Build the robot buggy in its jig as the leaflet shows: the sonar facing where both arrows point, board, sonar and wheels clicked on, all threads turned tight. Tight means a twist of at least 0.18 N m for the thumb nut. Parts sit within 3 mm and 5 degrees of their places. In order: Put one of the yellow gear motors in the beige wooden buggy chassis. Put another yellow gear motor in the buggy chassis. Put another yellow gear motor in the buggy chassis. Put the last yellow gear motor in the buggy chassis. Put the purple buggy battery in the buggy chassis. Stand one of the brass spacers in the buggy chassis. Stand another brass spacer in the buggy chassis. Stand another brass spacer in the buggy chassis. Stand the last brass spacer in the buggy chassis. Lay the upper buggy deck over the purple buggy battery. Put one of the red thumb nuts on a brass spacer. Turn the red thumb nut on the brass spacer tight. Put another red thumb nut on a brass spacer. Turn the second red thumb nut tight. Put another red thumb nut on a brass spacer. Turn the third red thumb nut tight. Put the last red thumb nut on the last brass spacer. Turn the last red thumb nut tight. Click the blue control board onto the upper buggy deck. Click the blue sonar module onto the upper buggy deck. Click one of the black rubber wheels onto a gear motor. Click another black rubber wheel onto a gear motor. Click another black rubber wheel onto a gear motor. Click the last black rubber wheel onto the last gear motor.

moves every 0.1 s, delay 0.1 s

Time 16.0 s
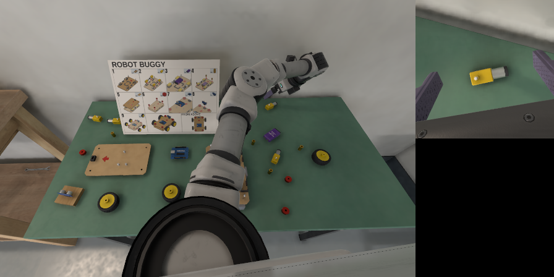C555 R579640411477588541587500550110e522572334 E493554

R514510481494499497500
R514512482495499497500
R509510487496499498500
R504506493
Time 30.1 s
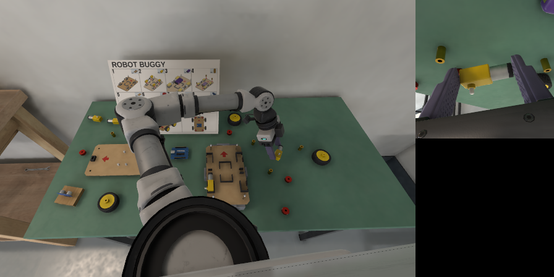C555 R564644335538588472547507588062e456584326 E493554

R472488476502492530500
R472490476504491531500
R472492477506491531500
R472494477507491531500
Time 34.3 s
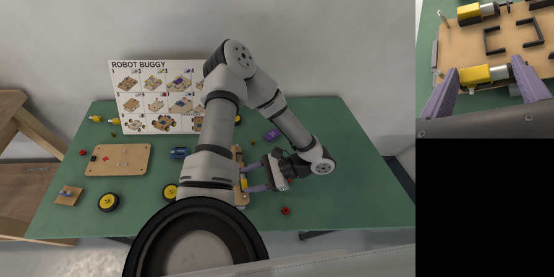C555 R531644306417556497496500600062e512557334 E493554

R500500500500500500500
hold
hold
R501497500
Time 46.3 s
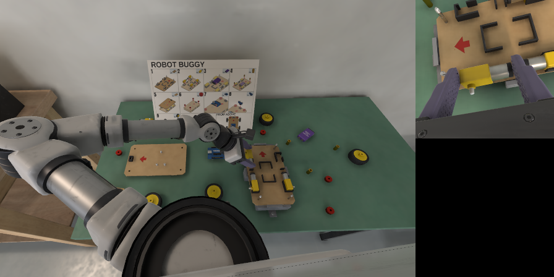C554 R537640329568573502503500400062e418570294 E493554

R501502500
R503504500
R505506501
R505506501
R504504501
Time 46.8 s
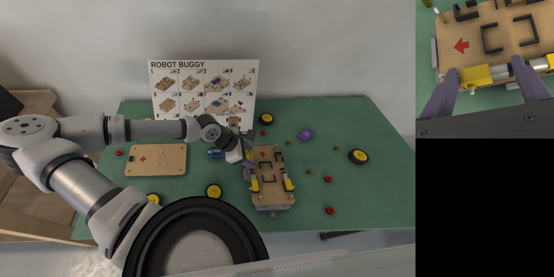C554 R538641329568573502503500400062e419570296 E493554

R502502501
R501501501
hold
R500500500500500499500
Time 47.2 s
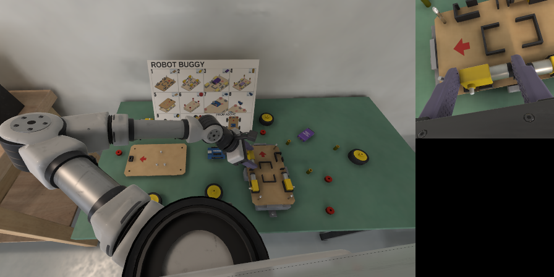C554 R539642329568573502503500400062e420571297 E493554

R500501500500500497500
R499502500501499495500
R499503500501499493500
R498504500500500492500
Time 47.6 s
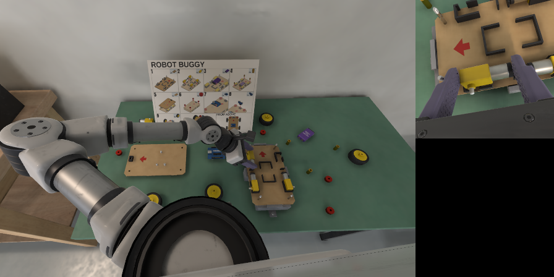C554 R539643329571571502503500400062e418573296 E493554

R498505500500500491500
R498505500500500492500
R498504500500500493500
R499503500500500494500
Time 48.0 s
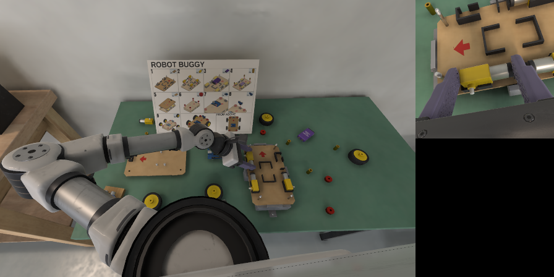C554 R539644329578562502503500400062e415584288 E493554

hold
R500500500500500498500
hold
hold
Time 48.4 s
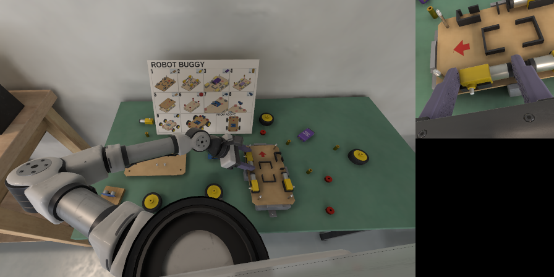C554 R538645329582557502503500400062e414590285 E493554

R500501500500500500510
R500501500500500500507
hold
hold
hold
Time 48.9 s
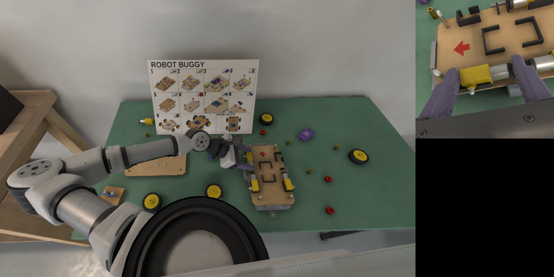C554 R538645330582557503503500400070e414591284 E493554

hold
R500499500500500500497
R499495500
R497488500
R494478500500500501496
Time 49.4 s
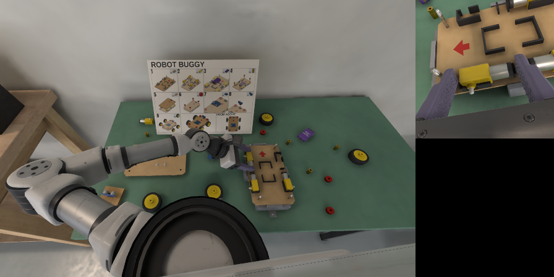C554 R538645329582557502503500400070e414591284 E493554

R490471499
R484469499500500502503e493485484
R476471499500500503500
R467475499500501506500
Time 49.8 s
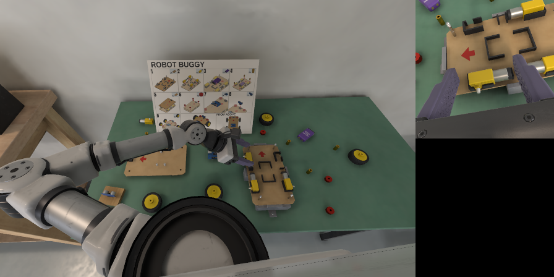C554 R534634329581558503503500400066e411585280 E493554

R459478500500501508500
R453481502500501509500
R449482505500500510500e494480469
R448484509500501511500e495481474
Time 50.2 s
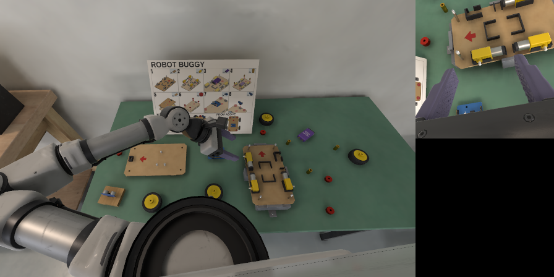C554 R519625329575566502502501400069e408576268 E493554

R447486512500501511500
R447489515500501511500
R447492518500501511500
R447494522500501511500
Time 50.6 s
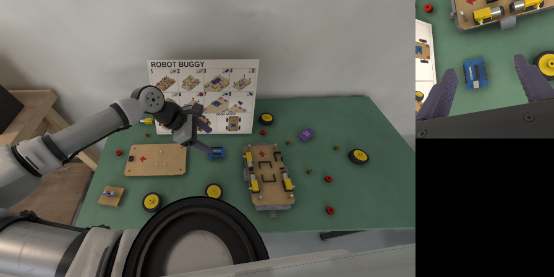C554 R498619333564577502502501400069e407568260 E493554

R447496525500501511500
R446498529500501511500e503490511
R446500532500501511500
R446502535500501511500
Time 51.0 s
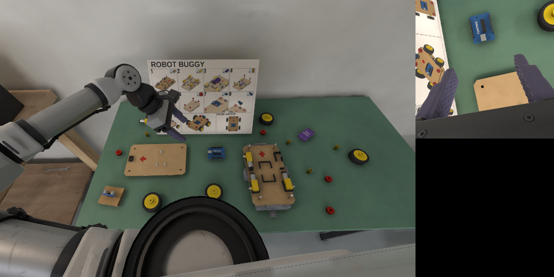C554 R476617342552585501500501400069e407562260 E493554

R446505538500500511500
R446507542500500511500
R445510545500501512500
R445512548500501512500
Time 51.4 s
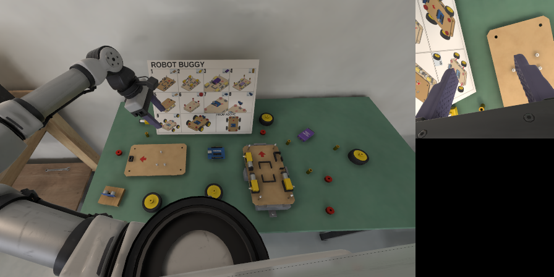C554 R455618357540592500499501400069e410560270 E493554

R446513550500501512500
R450514549500500511500
R457514545501501510500
R469512534501500507500
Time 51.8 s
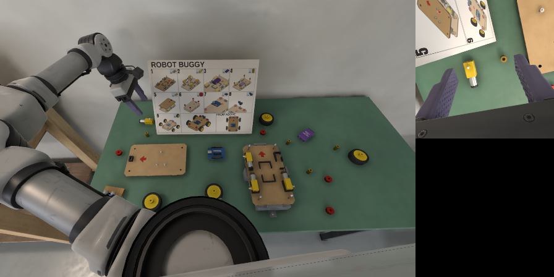C554 R434623376527596499497500400069e415561287 E493554

R480508522501500505500
R490505511
hold
R500501501500500501500
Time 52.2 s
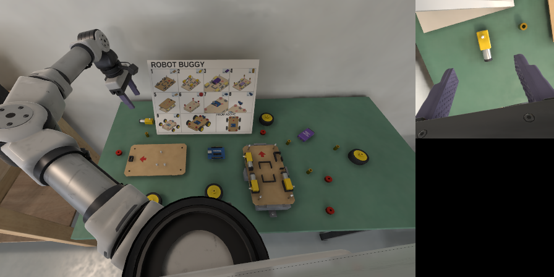C554 R425626386521598499497500400069e420563296 E493554

hold
hold
R501505500500500500465
R502512500
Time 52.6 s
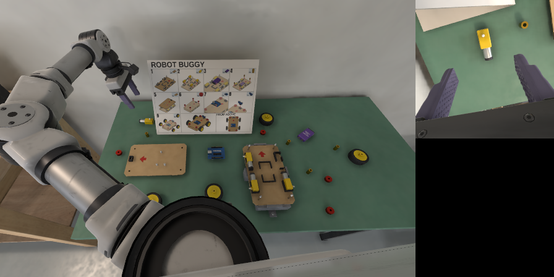C554 R425627386520598499497500400069e420563297 E493554

R503523500
R505531500
R506537500
R506539500
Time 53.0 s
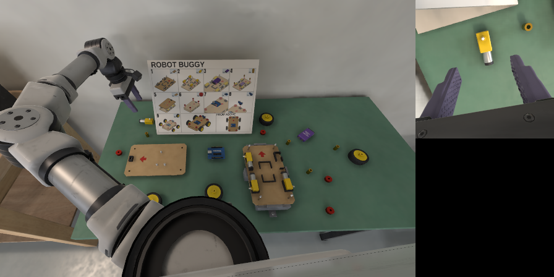C554 R426634386520598499497500400053e420567297 E493554

R506539500
R505538500
R505533500
R505528500
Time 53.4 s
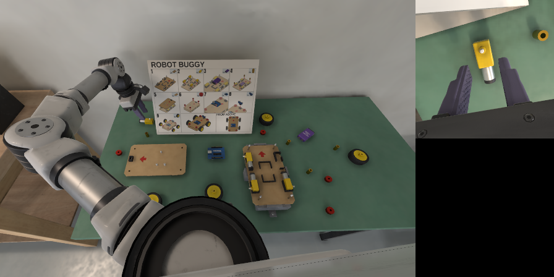C554 R428650386520598499497500400034e420574298 E493554

R504520500
R503513499
R501506500
hold
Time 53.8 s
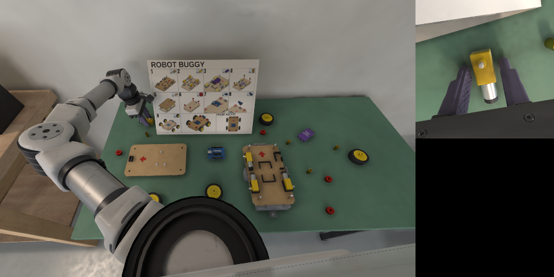C554 R430659386520598499497500400034e421579299 E493554

R500500500
hold
hold
R500500500500501500466
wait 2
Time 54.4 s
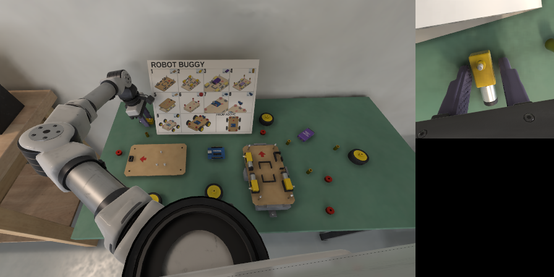C554 R430659386520598499497500400034e420579299 E493554

hold
hold
hold
R500497500
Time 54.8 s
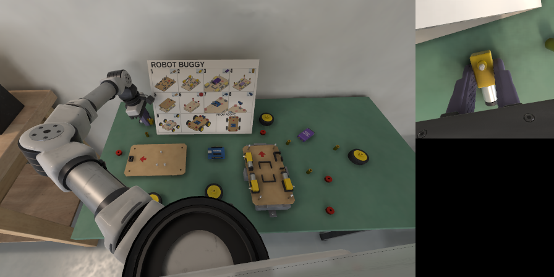C554 R430659386520598499496500400021e421579299 E493554

R499493500
R497484501
R496475500
R495467500
